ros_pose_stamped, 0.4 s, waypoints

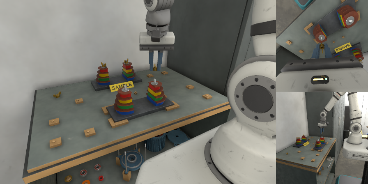R 446 -35 175, 17 -10 -98, 52 86 0, 16. Base. Camera -33 296 372, 78 -42 -46, -48 -88 -1
pose: {position: {x: 0.4458, y: -0.0355, z: 0.1747}, orientation: {x: 0.266, y: 0.959, z: -0.026, w: 0.093}}
gripper: {position: 0.0160}
base: {forward: 0.0000, left: 0.0000, turn_left: 0.000}

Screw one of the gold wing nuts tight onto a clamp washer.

pose: {position: {x: 0.4437, y: -0.0334, z: 0.1743}, orientation: {x: 0.266, y: 0.959, z: -0.025, w: 0.093}}
gripper: {position: 0.0076}
